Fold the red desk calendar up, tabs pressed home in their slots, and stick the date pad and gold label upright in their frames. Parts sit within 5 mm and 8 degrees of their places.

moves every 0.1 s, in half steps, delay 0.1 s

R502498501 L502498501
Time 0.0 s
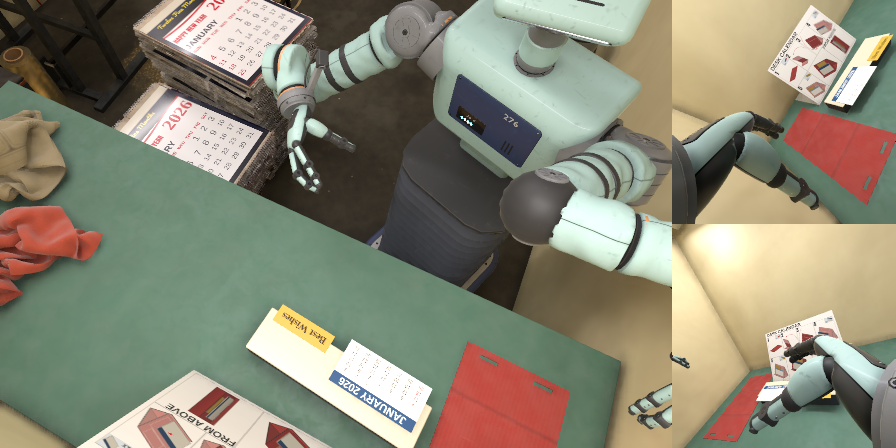C564 R502651351577530443444488418081t513490603i518589604m503590605e484703438 L607647267500600500572500570081t513510603i518411604m503411605e566617315

B500496502
B500486506
B500473512
B500461517
B500451522
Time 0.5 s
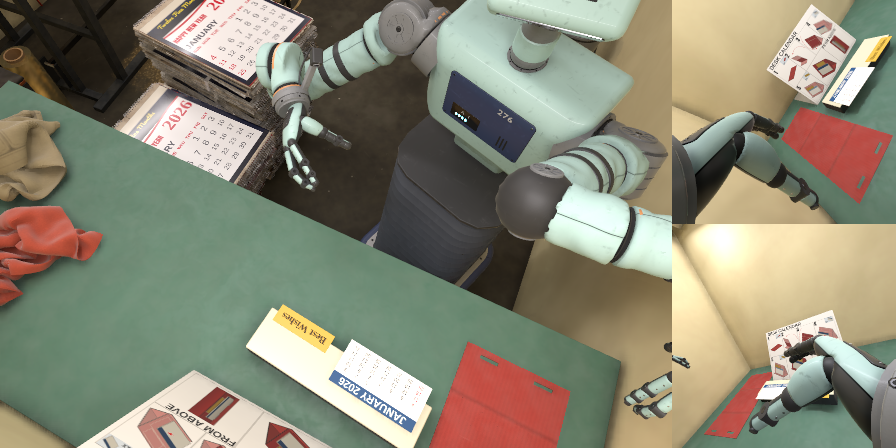C564 R499651353578530446446489416081t513490603i518589604m503590605e479703440 L607648272500600501570500572081t513510603i518411604m503411605e563617319

B500443525
B500440526
B500440527
B500443526
R504496499 B500449522
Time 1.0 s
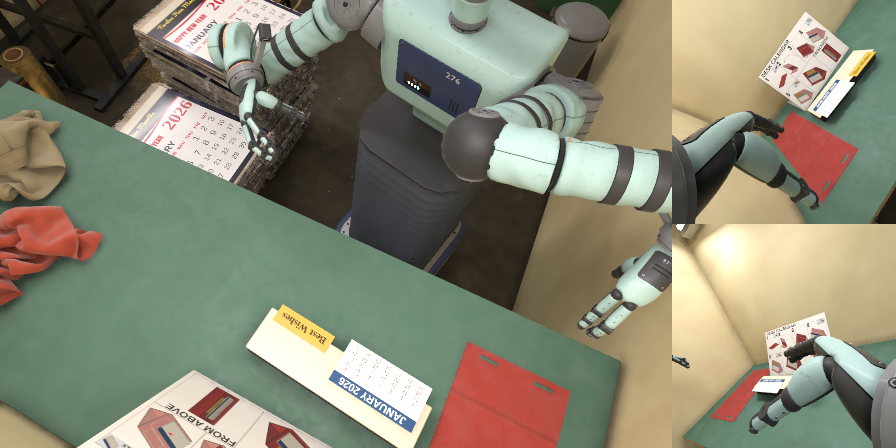C564 R481652367583529453455488412081t513490603i518589604m503590605e454703450 L595647297500600500562500578081t513510603i518411604m503411605e550617338

B500458518
B500469514
B500483508
hold
L512502495
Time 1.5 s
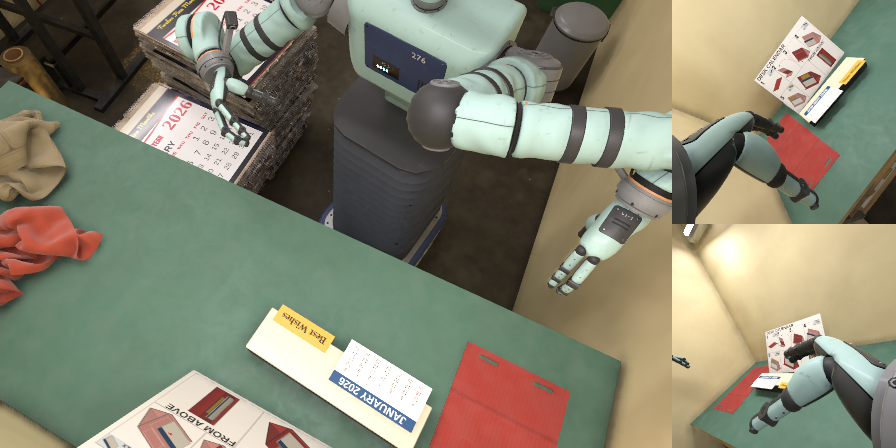C564 R470652374586529458459488409081t513490603i518589604m503590605e438702455 L588647310501600500558500581081t513510603i518411604m503411605e540617349

hold
hold
hold
hold
hold
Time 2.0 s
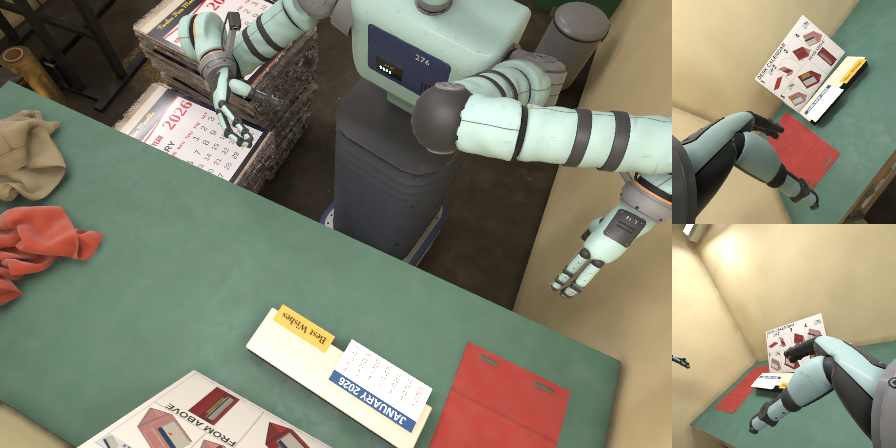C564 R471651373586529458459488409081t513490603i518589604m503590605e438703455 L589647309500600500558500581081t513510603i518411604m503411605e540617349

hold
hold
L506496500498498499500
L513492500495496496500
L523486494492492493500
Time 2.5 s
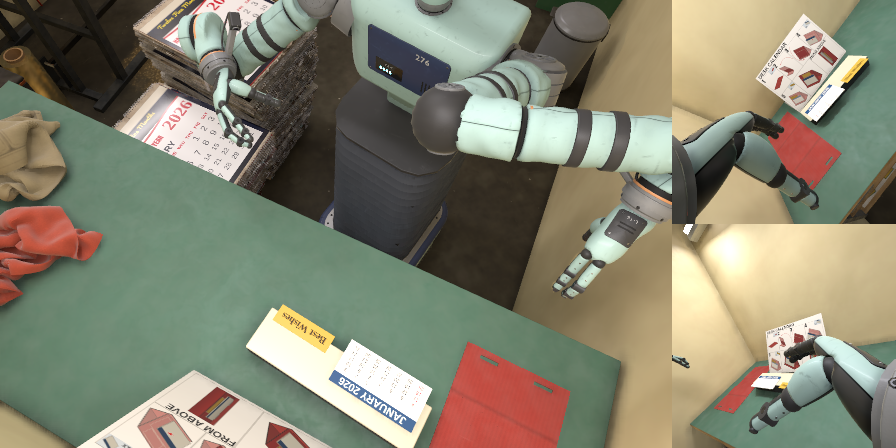C564 R471651373586530458459489409081t513490603i518589604m503590605e438703455 L590647309501600499558500582081t513510603i518411604m503411605e540617349

L536480490486488490500e508526475
L548470487482486484500e512534466
L557460486476482476500e515540463
L562450489472482469500e518548460
L561440493470482462500e522560454
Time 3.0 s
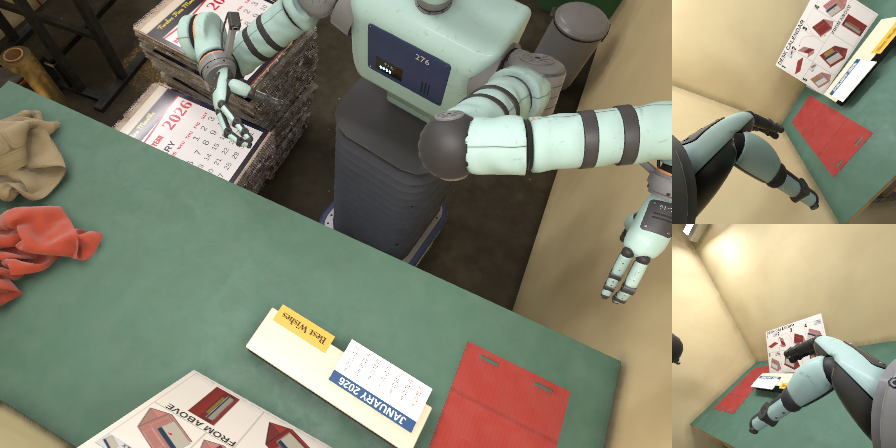C564 R471651373586530458459488409081t513490603i518589604m503590605e438702455 L602639305518597484547506588081t513510603i518411604m503411605e543623342

L556424494466482452500e532570449
L542412498465486441500e540572451
L519406499466490431500e543582455
L490404499469496422500e551590457
L452410494473504410500e562598460
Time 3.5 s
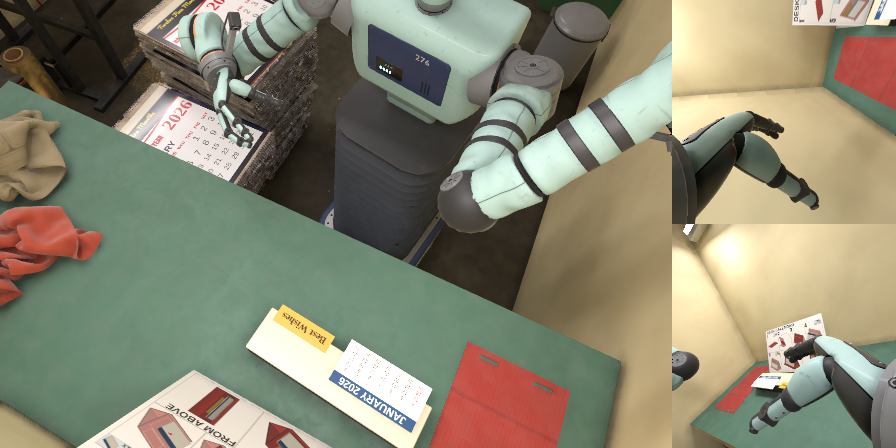C564 R471651373586530458459488409081t513490603i518589604m503590605e438703455 L614615303566565463540511591081t513510603i518411604m503411605e553640330

L413426476475518403500e576606464
L389458452477540410500e586600472
L390492444480560427500e591584482
L392516455488572444500e587570489
L381534470494582457500e585556496
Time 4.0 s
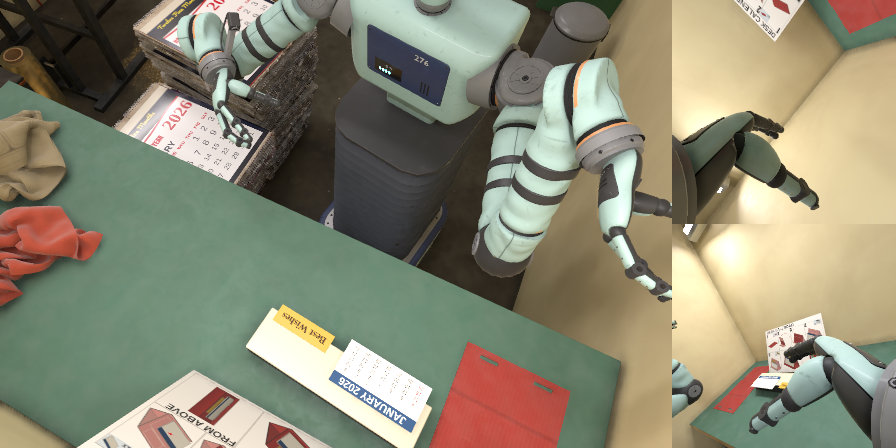C564 R471651373586530458459489409081t513490603i518589604m503590605e438703455 L588601291572494431568488572081t513510603i518411604m503410605e573665321

L348564485505596468500e592552501
L308608500528606490500e598544507
L306640514557598517500e591534511
L336650525581576535500e576522512
L371646534595554539500e563518513
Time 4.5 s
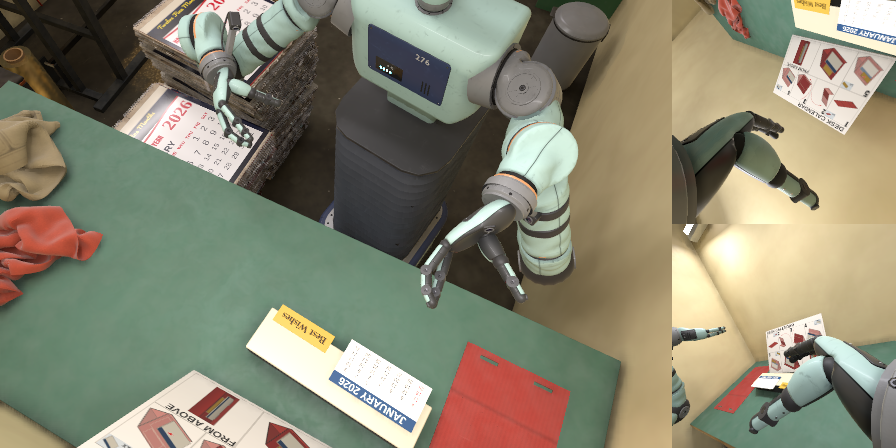C564 R471651373586530458459488409081t513490603i518589604m503590605e438702455 L539629289495513401597478492081t513511603i518411604m503410605e596677322

L402636541601538539500e557514513
L427622543605524540500e554512514
L449604537604512538500e550508515
L467588528598500534500e543506515
L480574517591492530500e538504513
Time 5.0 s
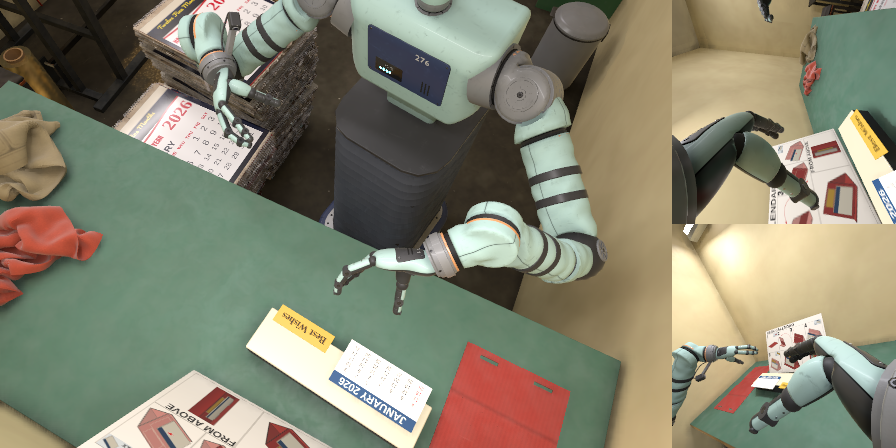C564 R471651373586530458459488409081t513490603i518589604m503590605e438703455 L516666300457577452590535476081t513511603i518411604m503410605e612680326

L489560507584488527500e534502512
L496548499574484524500e528502513
L500540492561482519500e522502511
L503532489550484515500e519500508
L505522491538486513500e513502506
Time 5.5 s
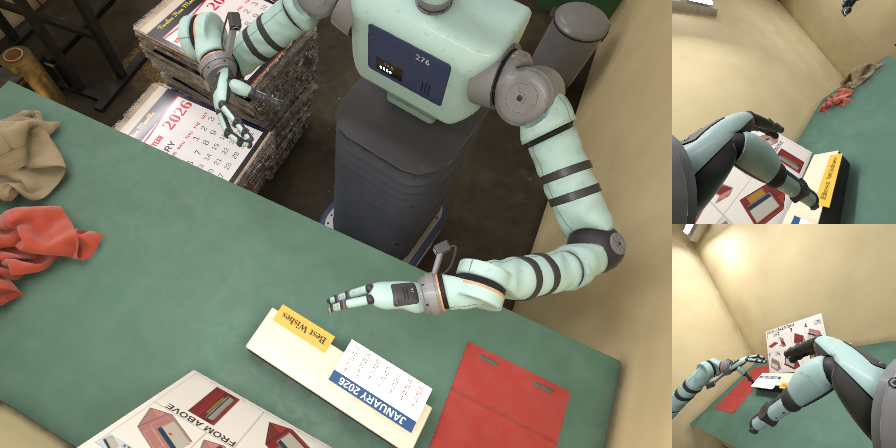C564 R471651373586530458459488409081t513490603i518589604m503590605e438702455 L513681301442581503580556522081t513511603i518411604m503410605e621680329

L506514494525488508500e509502505
L503506497513494504500e504502501
hold
hold
hold
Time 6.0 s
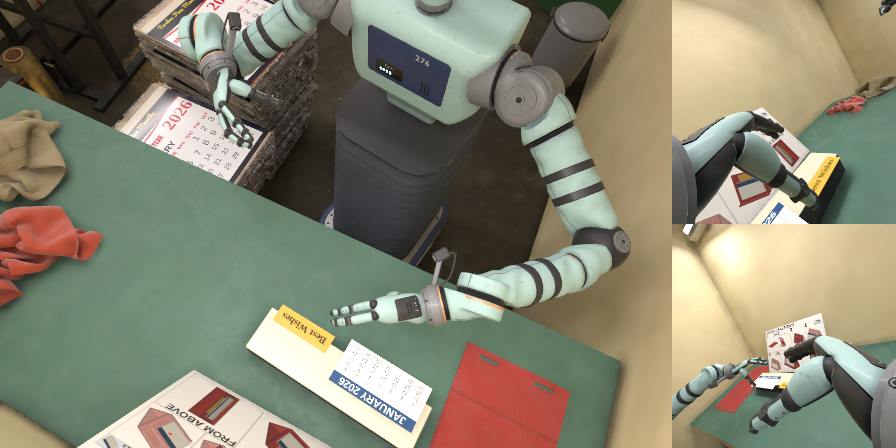C564 R471651373586530458459489409081t513490603i518589604m503590605e438703455 L514684300437577512575556537081t513511603i518411604m503410605e624680330

hold
hold
hold
L501494504
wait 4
R504494501499498496500
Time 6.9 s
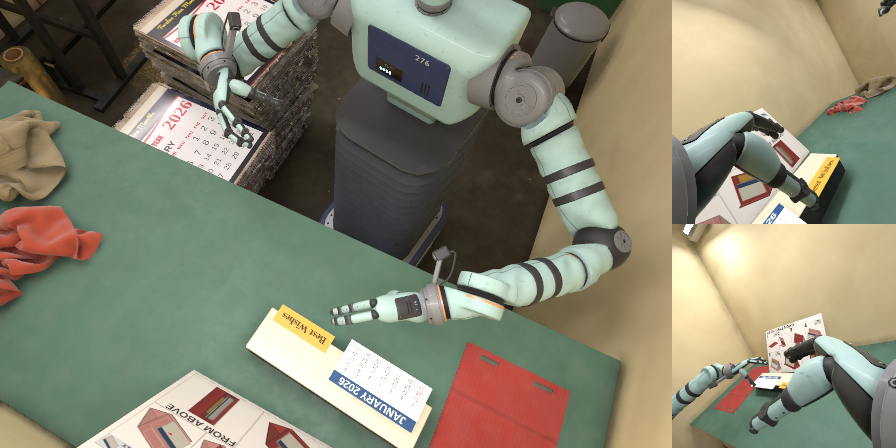C564 R471651373586530458459489409081t513490603i518589604m503590605e438703455 L514684300437577512575556537081t513511603i518411604m503410605e624680330

R511488497502498488500e501498496
R521482494503496478500e497492495
R527474494503492470500e497494491
R532468491506488460500e496494486
R537462488511486449500e496490484
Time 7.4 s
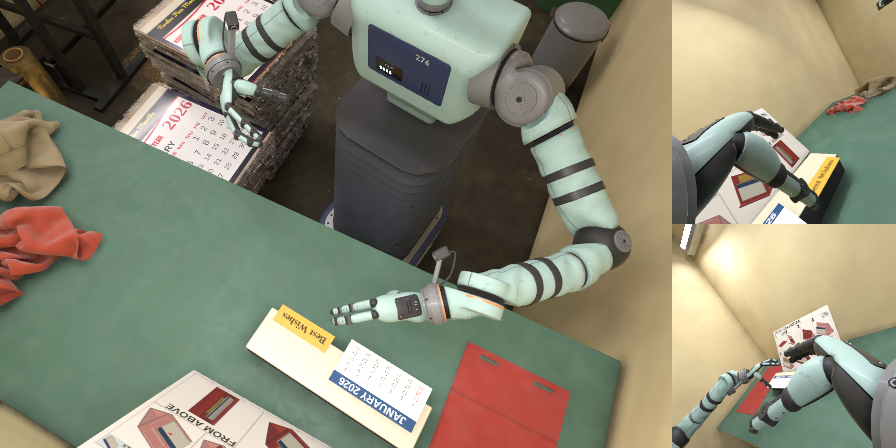C564 R477646371593509464464501407081t513490603i518589604m503590605e437701453 L514684300437577512575556537081t513511603i518411604m503410605e624680330

R541458487514482439500e497490482
R541454487518480432500e498490480
R540452485525476424500e497488476
R539452482534470416500e495486475
R533454481540466410500e495484474
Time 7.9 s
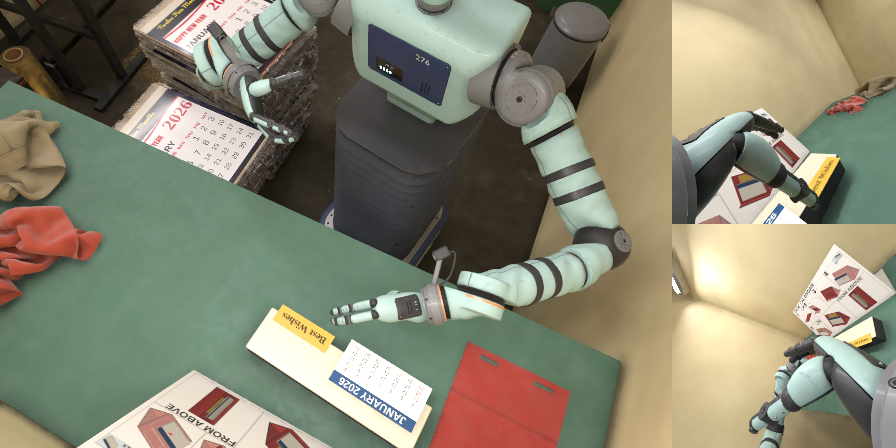C564 R487633367589459479493533406081t513490603i518589604m503590605e436698448 L514684300437577512575556537081t513511603i518411604m503410605e624680330

R525458474548464404500e497484474
R518466468555460402500e497482474
R513476462562458400500e497480474
R507488456566456399500e495480474
R504502451567456395500
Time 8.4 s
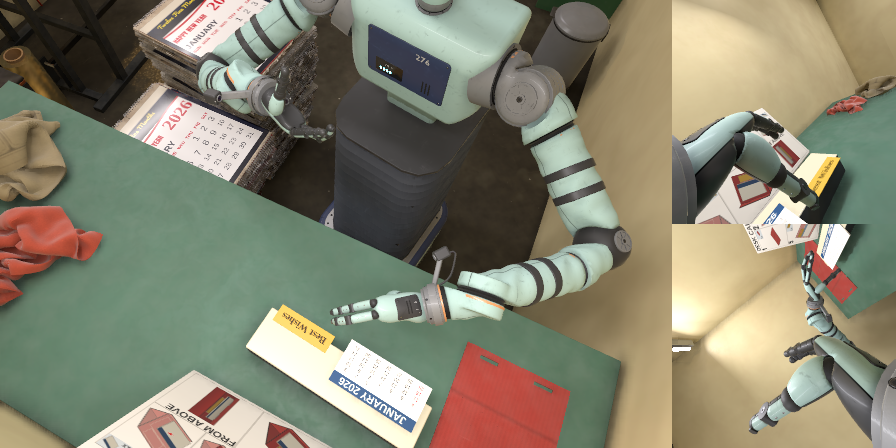C564 R491623357533412466566547441081t513490603i518589604m503590605e435693441 L514684300437577512575556537081t513511603i518411604m503410605e624680330

R500518444569456396500
R498530443569458397500
R498542443566462399500e496472478
R495554446564468400500e494468479
R494560452559474403500e496472480
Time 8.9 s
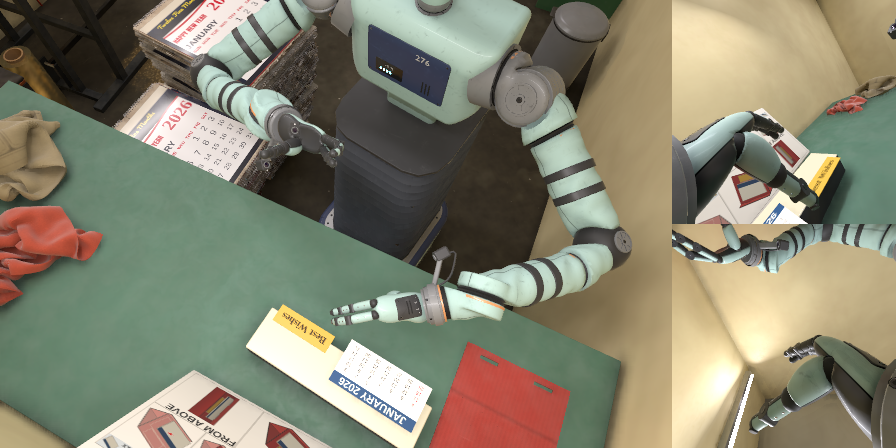C564 R489633339480447418597480489081t513490603i518589604m503590605e434687433 L514684300437577512575556537081t513511603i518411604m503410605e624680330

R492566458555480408500e497474482
R490566464547486414500e499474483
R488564471540492422500e498476485
R485562479534498429500e498478487
R484558485528502435500e500480487
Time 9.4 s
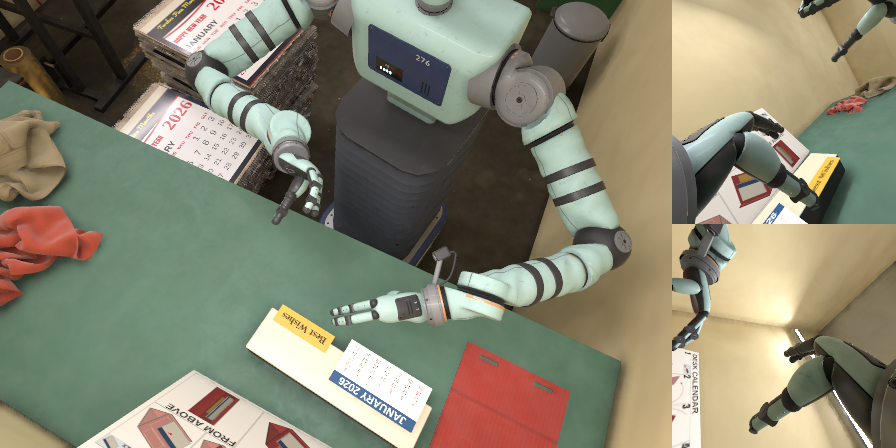C564 R486656327476515404550417475081t513490603i518589604m503590605e434679428 L514684300437577512575556537081t513511603i518411604m503410605e624680330

R485548489523506444500e500482487
R483542493518508453500e499484489
R487534496513506462500e500486492
R488524498511506472500e500490494
R491516502506506481500e499492496
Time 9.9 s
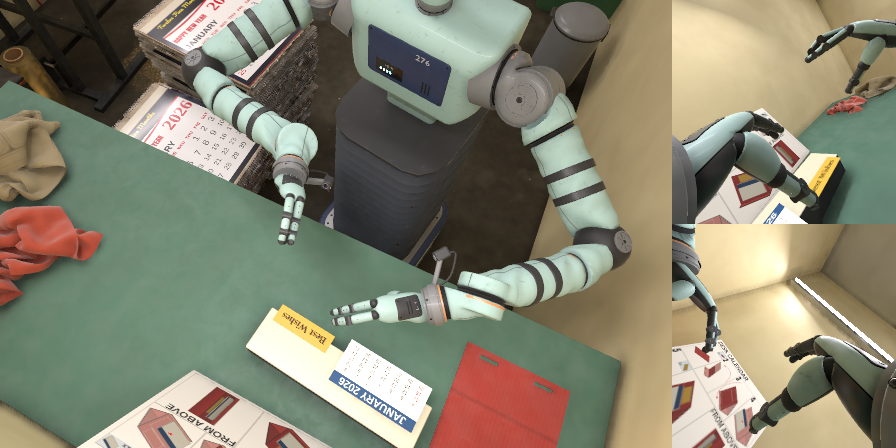C564 R483667324482537409514409460081t513490603i518589604m503590605e434676426 L514684300437577512575556537081t513511603i518411604m503410605e624680330

R495508503503504489500
hold
hold
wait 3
R498494506
hold
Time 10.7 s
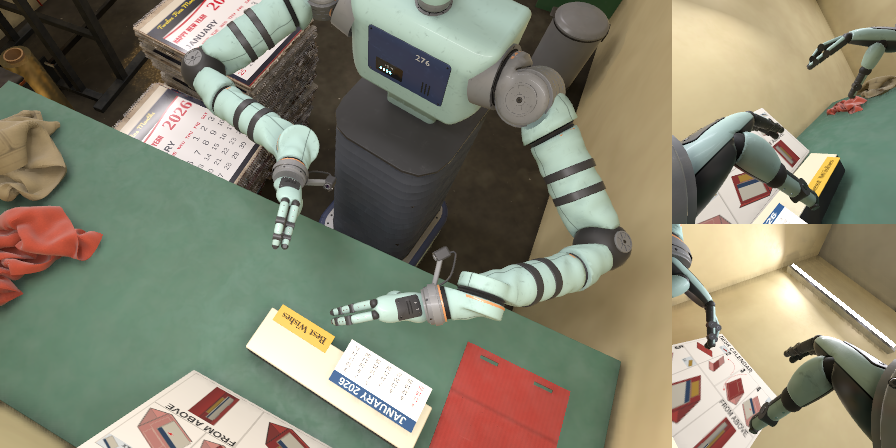C564 R482669324483541410506410458081t513490603i518589604m503590605e434675425 L514684300437577512575556537081t513511603i518411604m503410605e624680330

hold
R501496504
Le489522503
Le478550510
Le466564515
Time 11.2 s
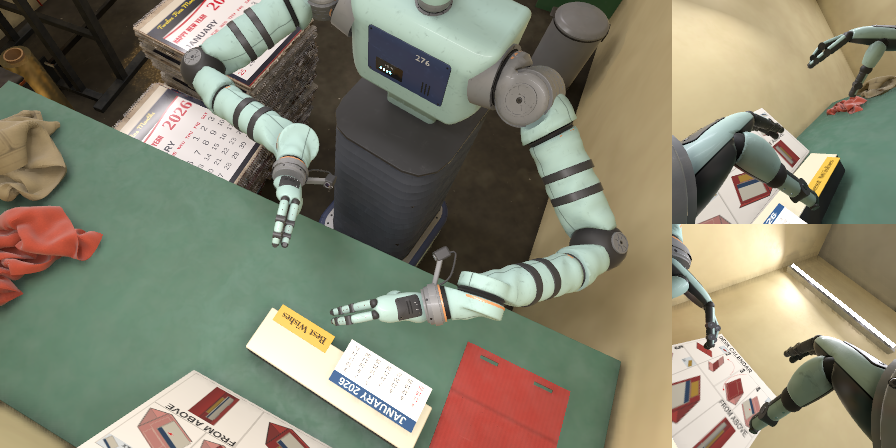C564 R482669325483541410506410458081t513490603i518589604m503590605e433675426 L514684300437577512575556537081t513511603i518411604m503410605e624682331

Le459566519
Le459558519
hold
hold
hold
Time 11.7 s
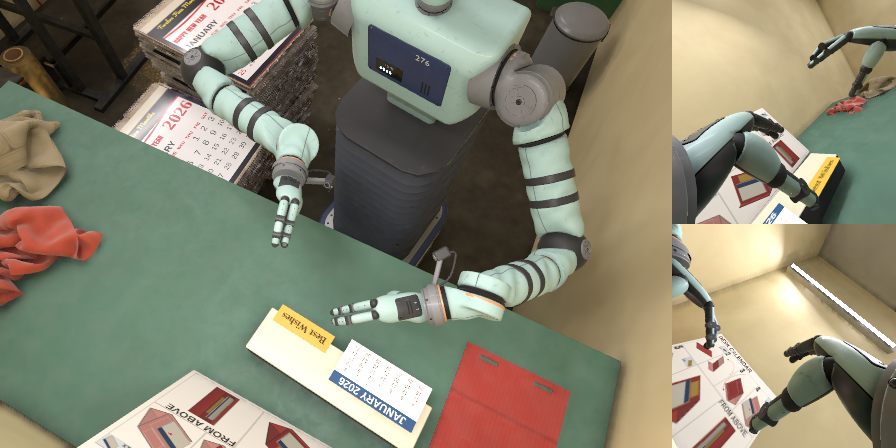C564 R482669325483541410506410458081t513490603i518589604m503590605e433675426 L514684300437577512575556537081t513511603i518411604m503410605e616696335

Lt502499500i500499500
Lt523485502i501492496m500495499
Lt545460494i502484491m500484497
Lt547436477i504473481m500475492
Lt520425463i504473479m500470484
Lt491438465m500481488
Li501493492
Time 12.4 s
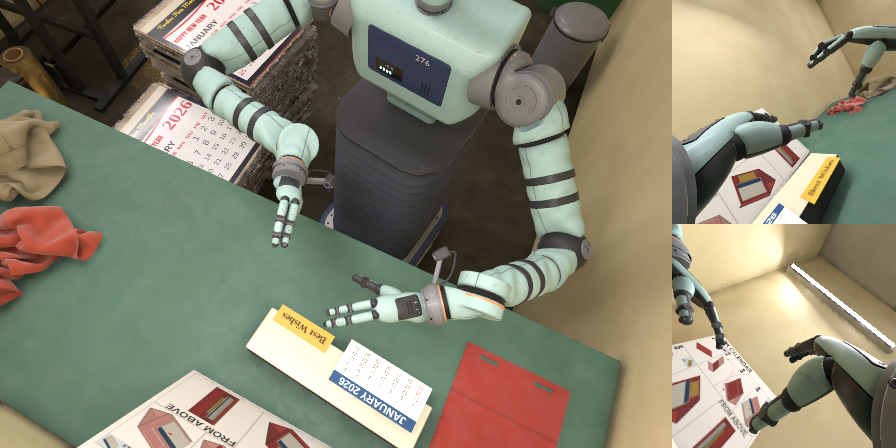C564 R482669325483541410506410458081t513490603i518589604m503590605e433675426 L514684300437577512575556537051t568450584i521388590m503384597e616696335

Lt489488493i500500499m500497497
Lt494501503i496515513m500511508
Lt495514509i492539522m500548515
Lt487525510i493563518m501580494
Lt478534504i497558507m502571466
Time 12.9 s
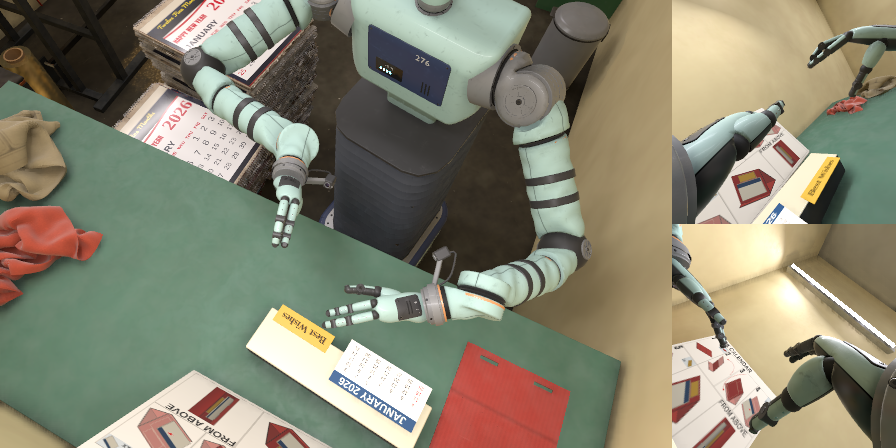C564 R482669325483541410506410458081t513490603i518589604m503590605e433675426 L514684300437577512575556537011t548420569i518399599m503393601e616696335

Lt475533495i500536498m501538461
Li501513498
Lt491512496i500505498m501502493
Lt495505499m500500496
Lt498503500i500501500m500500497 B500500502
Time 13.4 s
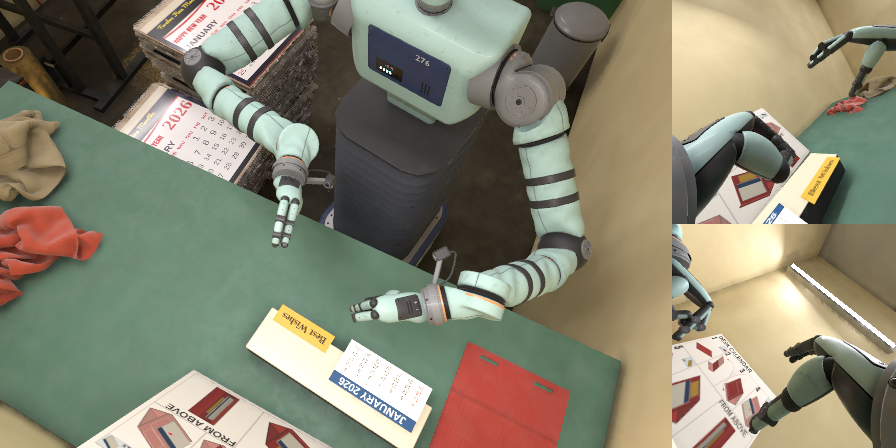C564 R482669325483541410506410458081t513490603i518589604m503590605e433675426 L514684300437577512575556537000t521460569i514457605m505464566e616696335

Lt497502499i500501500 B501500511
B502501525
B502501538
B503501550
B504502560
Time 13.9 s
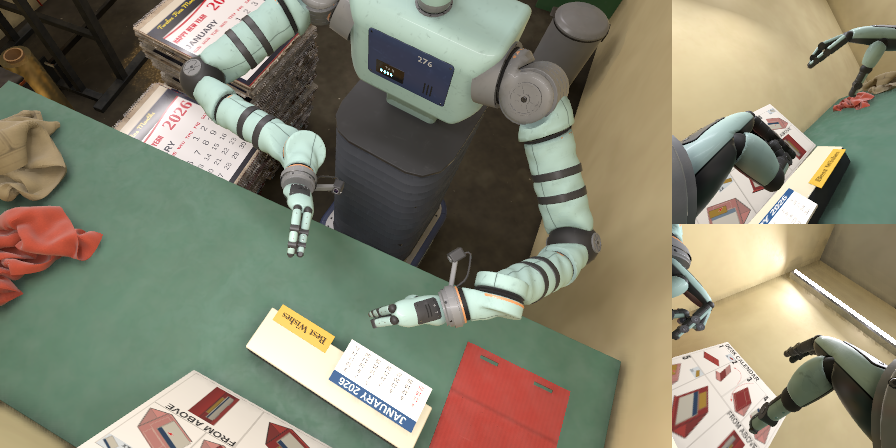C564 R490669319489541409509410458081t513490603i518589604m503590605e435675417 L523684297436577507572556542000t518462568i514460605m505464563e623696339

B505503567
B505503571
B504502572
B504502569
B504502563
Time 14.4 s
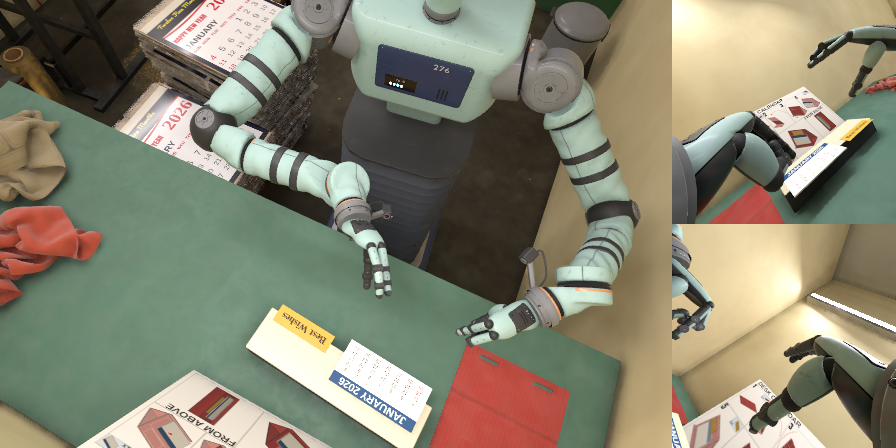C564 R524669304513541410519410462081t513490603i518589604m503590605e445675385 L562684291436577491559556559000t517462568i514460605m505464563e647696357

B504502554
B503501543
B502501530
B501501516
hold
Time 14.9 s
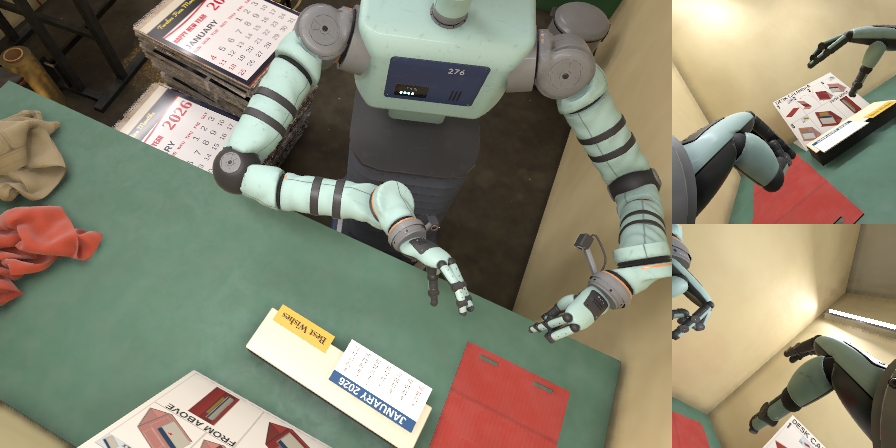C564 R550669299529541414526410466081t513490603i518589604m503590605e458675363 L590684293439577480547556569000t517462568i514460605m505464563e661696373

hold
hold
hold
hold
hold
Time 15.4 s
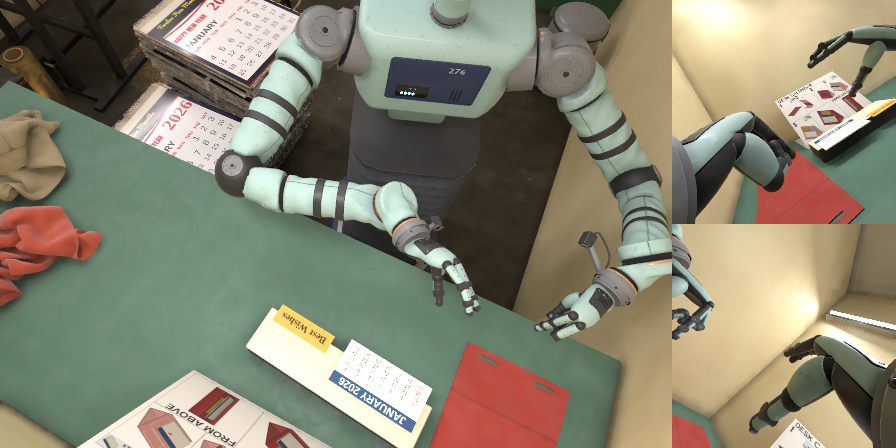C564 R551669299530541414526410466081t513490603i518589604m503590605e459675362 L591684293439577479546556569000t517462568i514460605m505464563e662696374

R498508491t500503501i500497501m500497500 L500514492500496500500
R500520479502498501500t500509501i500491501m500491500 L501534477499494502500
R500526473t500512501i500489501m500488500 L501552463499490502500
R500528471502498501500t500512500i500488500m500488500 L502566452498486501500
R500528471502498501500t500506500i500497500m500497500 L503574449498484501500
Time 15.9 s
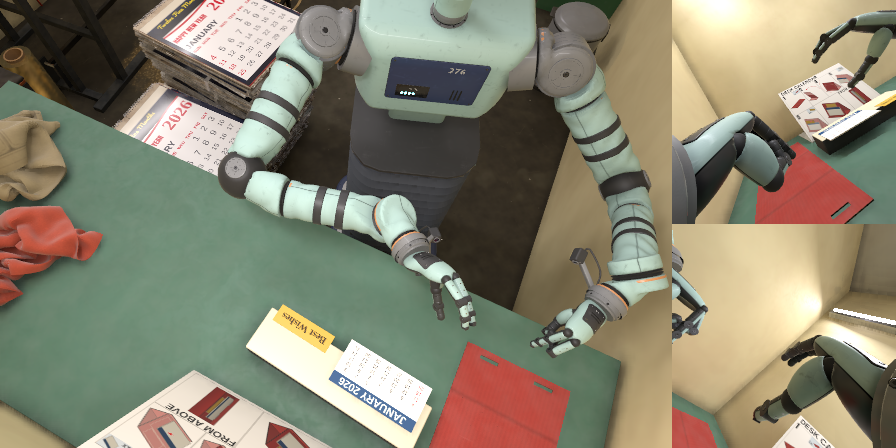C564 R551674294531542414527410466067t513500605i518579606m503580605e460676362 L591693287440576475542556571000t517462568i514460605m505464563e659700374

R500528471502498501500t500510500i500494500m500496500e512502495 L505576447498484501500
R500526471502498501500t500503500i500499500 L504574451498484501500
R500526473502498501500t500502500i500497500m500495500 L503568457499486502500
R499524475502498501500t500508500i500496500m500497500 L502556471500490500500
R500518479t501521497i500487499m500494499 L500542485
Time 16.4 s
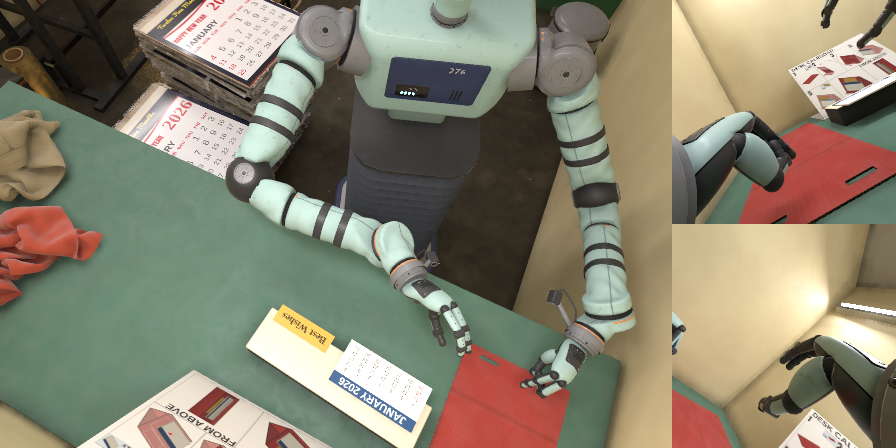C564 R552683285532544416528411464052t513508605i518573606m504573605e463678361 L593714273441574468531558576000t517462568i514460605m505464563e648708373

R498508491t500501500i500499500m500499500 L499530496
R498500499t500492500 L499522502498498499500
L499520504
L499518502
L499510502
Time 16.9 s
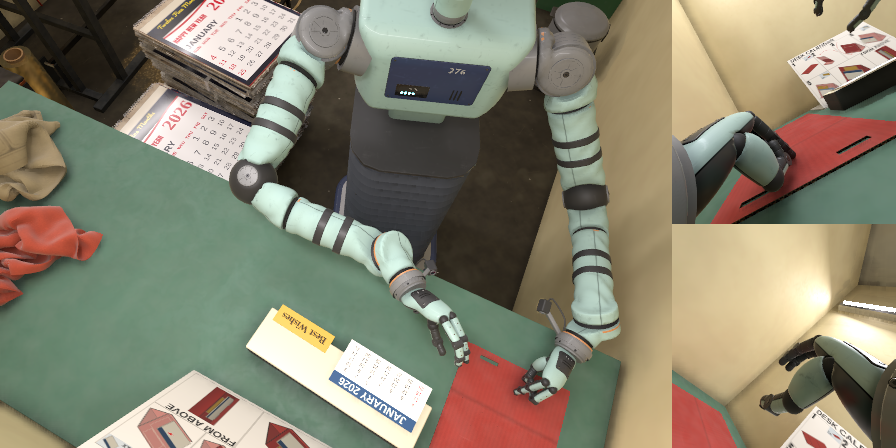C564 R552685282532544416528411464049t513509605i518570606m504571605e465680361 L593723272442574466530558576000t517462568i514460605m505464563e644711374

hold
hold
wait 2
Li500502499
R502498501
R502498499 Li500503499
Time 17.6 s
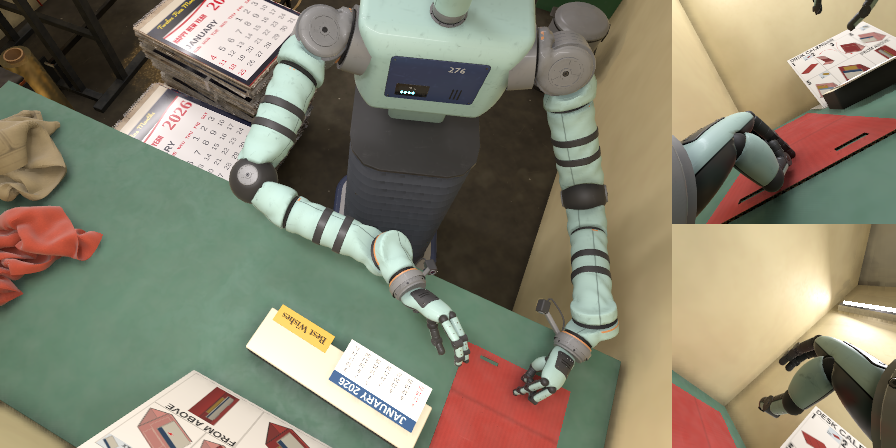C564 R552685283532544416528411464050t513508604i518571606m504571605e465680361 L593723272442574465530558575000t517462568i514459605m505464563e643711374

Li500500501
Li500501500
Li500503499
L499504502
L507504519
L518504537
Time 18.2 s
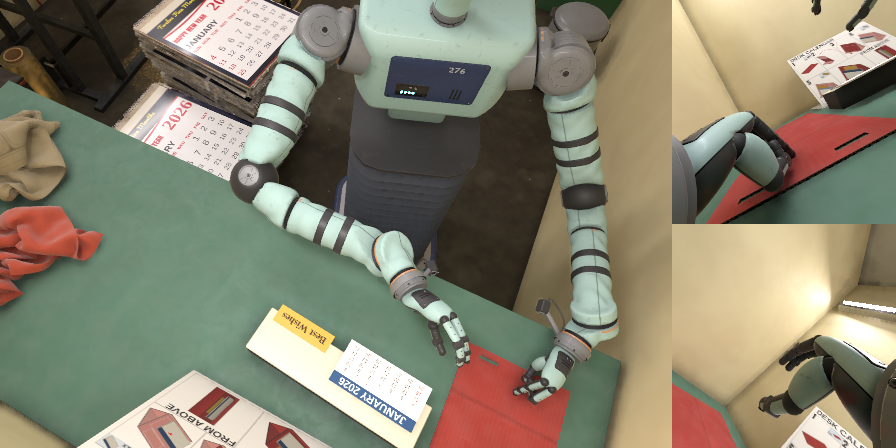C564 R552685282532544416528411464050t513508604i518571606m504571605e465680361 L593723272442574465530559575000t517462568i514459605m505464563e643711374

L525504549i501505498
L525504556i501506498
L525504556e525514547
L525502556i501506498e523512547
L525502556i501507498
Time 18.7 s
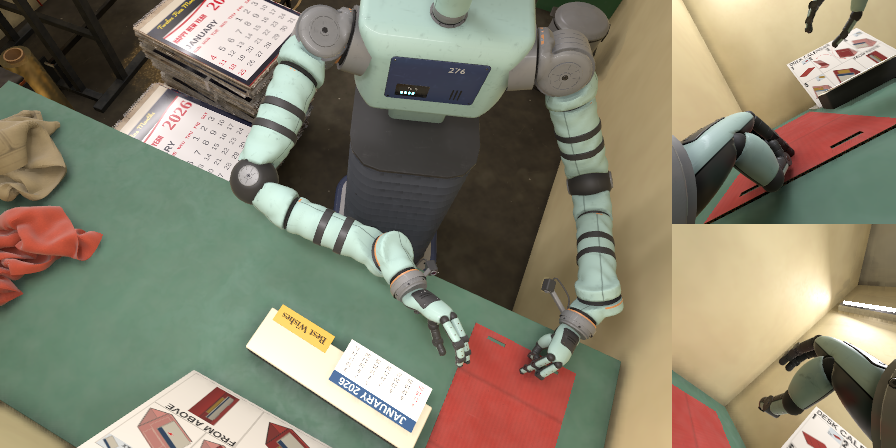C564 R552685282532544416528411464050t513508604i518571606m504571605e465680361 L599723284443574465530559575000t517462568i514455606m505464563e651714386

R499496502 L525504556i501508498
L525502556
L525502556i502510497
L521502548i502510497
L516504538i502511496
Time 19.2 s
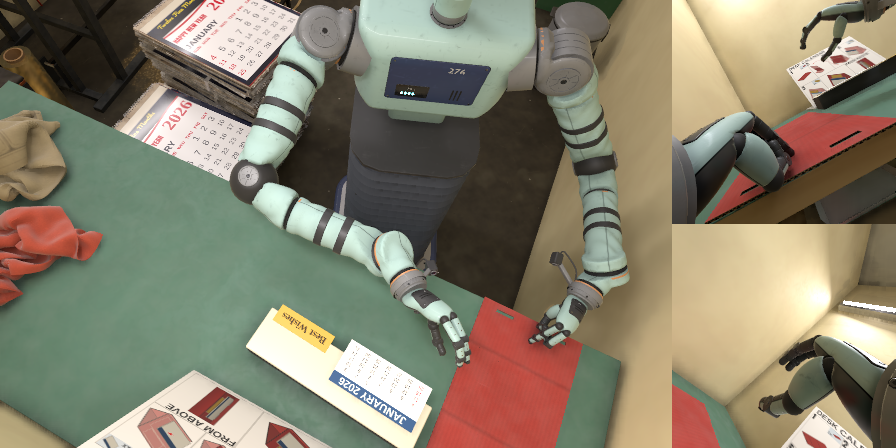C564 R552685282532544416528411464050t513508604i518571606m504571605e465680361 L606723298443574465530559575000t517462568i514456606m505464563e658715400

L508504521i501511496
hold
Li502512495
L501504502i502511496
R500500500 L502504507i501511495
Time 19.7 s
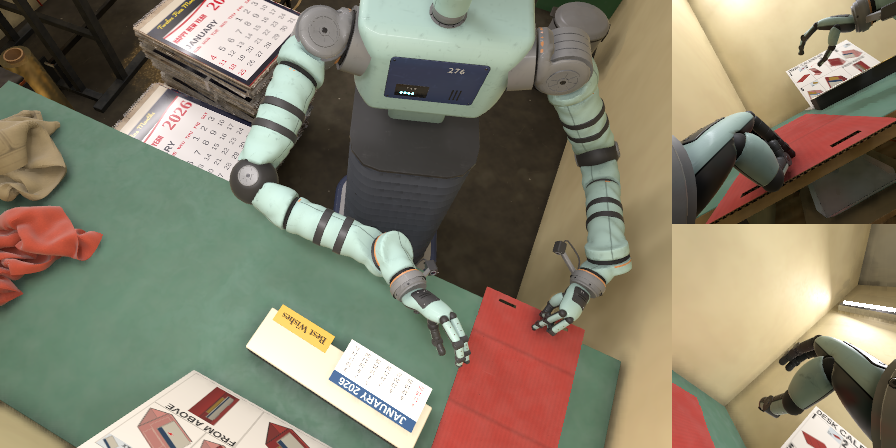C564 R552685282532544416528411464050t513508604i518571606m504571605e465680361 L608723303442574465530559575000t517463568i515459605m505464563e660715405

R497516497502498501500 L505504518
R494532492e506510502 L512504531
R493542488e508514502 L514506536
R493546488500498500500e511520505 L514510531
R493542488e511522505 L512512529
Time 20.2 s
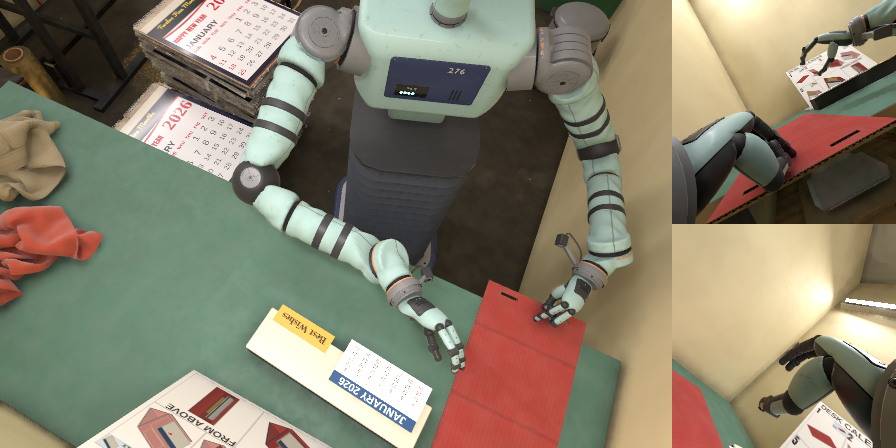C564 R551693280533545417529411464050t513508604i518571606m504571605e467683362 L611723309442574465530559575000t517463568i516458605m505464563e662714411

R493534489e509518505 L511512526i500512495
R495520494502500501500e506510502 L506504516i501509496
Re504502501 Li499497502
hold
Li498494503
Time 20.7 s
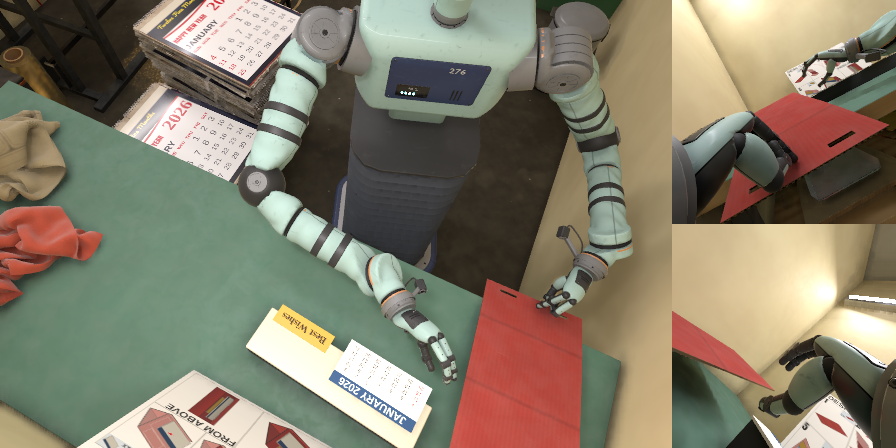C564 R551700278534545418530412463050t513508604i518571606m504571605e468686362 L613725313443574466530558576000t517463568i516467602m505464563e663714415

hold
Li499496501
R504504499
R512516495500498500500 Li499497501
R519526491500496500500
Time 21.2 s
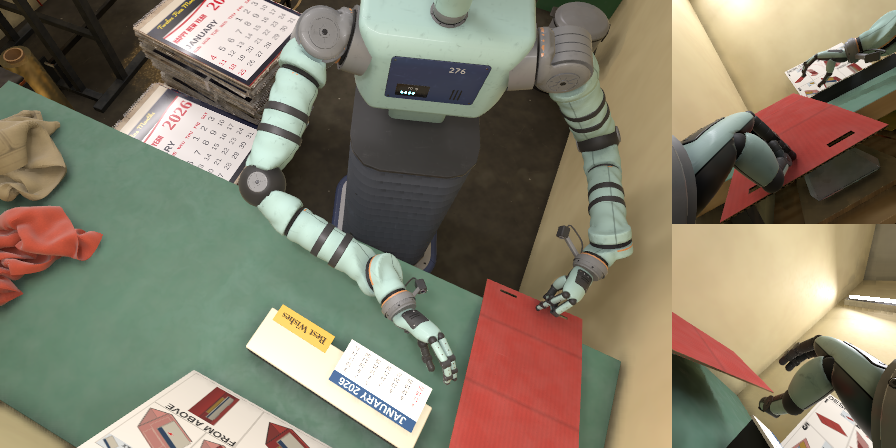C564 R551700277534545417530412463050t513508604i518571606m504571605e468686362 L613725313443574466530558576000t517463568i515462604m505464563e663714415

R524530490 Li499497501
R524528489500498500500 Li499496501
R525524487500498500500 Li499496501
R525514487500498500500
R526504485 Li499496501
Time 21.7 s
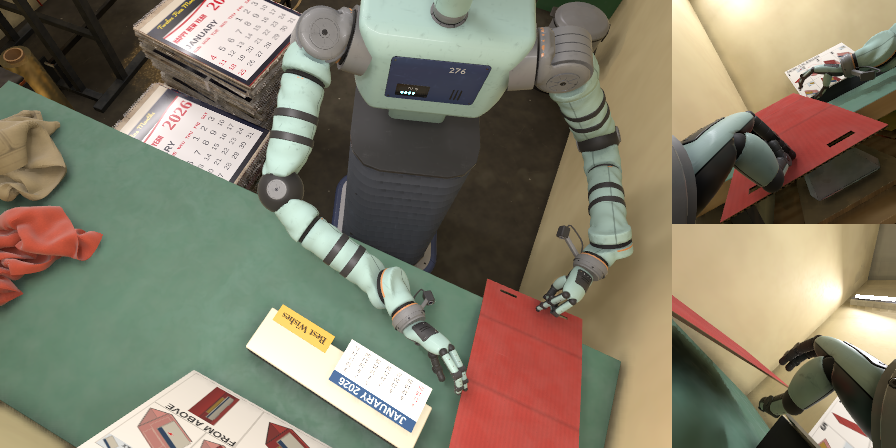C564 R558708274536545418530412464050t513508604i518571606m504571605e478690361 L613725313443574466530558576000t517463568i515461604m505464563e663714415

R527498485 Li499495501
R527496485
R526496485
R523496486 Li499494502
R517494491
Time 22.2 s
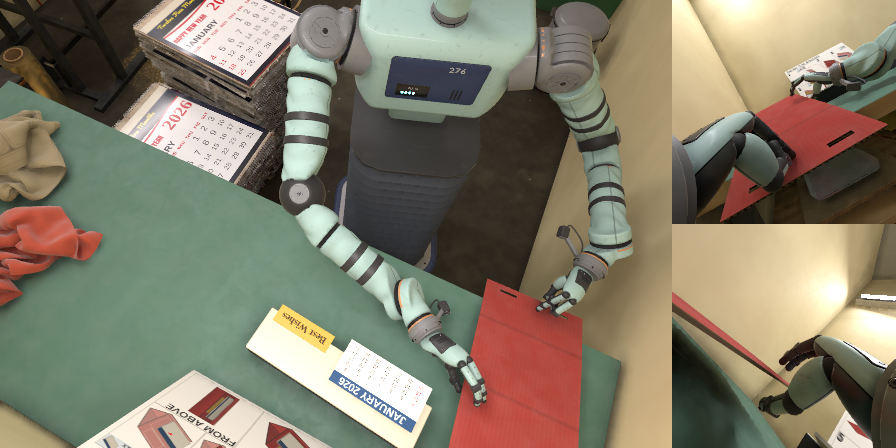C564 R566709269536545419531412464050t513508604i518571606m504571605e488690359 L613725313443574466530558576000t517463568i514460604m505464563e663714415

Li499495501
R499496502 Li499498500
L498498501i499500500
Li499498500
Li499499500
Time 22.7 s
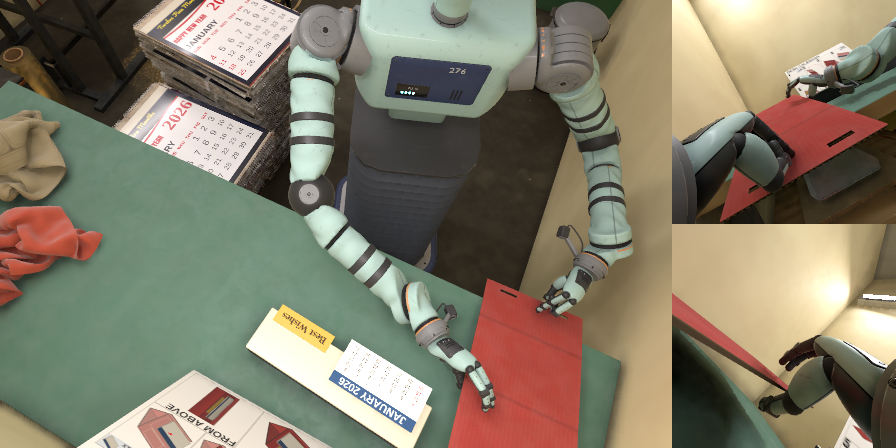C564 R568709268536545419531412464050t513508604i518571606m504571605e492689359 L613725313443574466530558576000t517463568i514458605m505464563e663714415

hold
R497496503 Li499500500
Re499494496
hold
Li500501499
